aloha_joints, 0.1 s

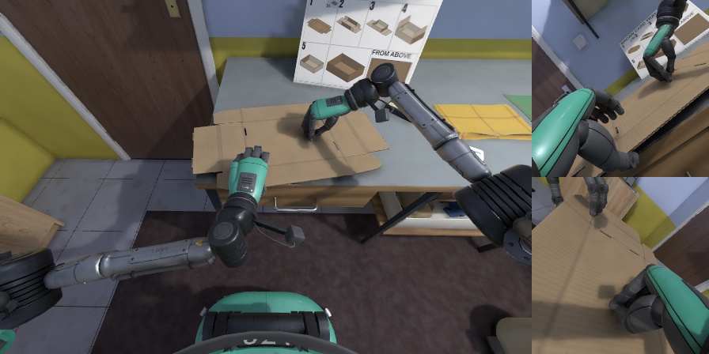R joints 66 31 -45 62 98 -78 -73, 605 -140 799, 1 20 -98, 6 98 20, 0, tips 13 47 120, 23 49 125, 3 50 124, -12 51 122, -28 53 109. L joints 40 38 -76 131 -36 -77 78, 451 12 821, 62 -9 -78, -77 12 -63, 61, tips 15 -7 124, 21 -83 125, 4 -84 125, -13 -84 122, -28 -86 109. Torso joints 183. Base. Head 0 44. Camera 165 1 1219, 57 0 -82, 0 -100 0
[0.705, 0.669, -1.331, 2.286, -0.630, -1.337, 1.362, 0.64, 0.015, -0.007, 0.124, 0.021, -0.083, 0.125, 0.004, -0.084, 0.125, -0.013, -0.084, 0.122, -0.028, -0.086, 0.109, 1.146, 0.543, -0.787, 1.078, 1.709, -1.362, -1.274, 0.00, 0.013, 0.047, 0.120, 0.023, 0.049, 0.125, 0.003, 0.050, 0.124, -0.012, 0.051, 0.122, -0.028, 0.053, 0.109, 0.183, 0.000, 0.000, 0.000, 0.001, 0.767]

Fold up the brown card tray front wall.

[0.738, 0.668, -1.325, 2.304, -0.589, -1.356, 1.342, 0.48, 0.014, -0.011, 0.125, 0.021, -0.083, 0.125, 0.004, -0.084, 0.125, -0.013, -0.084, 0.122, -0.028, -0.086, 0.109, 1.145, 0.540, -0.790, 1.066, 1.705, -1.362, -1.280, 0.00, 0.011, 0.043, 0.121, 0.025, 0.053, 0.126, 0.002, 0.052, 0.126, -0.012, 0.051, 0.122, -0.028, 0.052, 0.109, 0.183, 0.000, 0.000, 0.000, 0.000, 0.767]
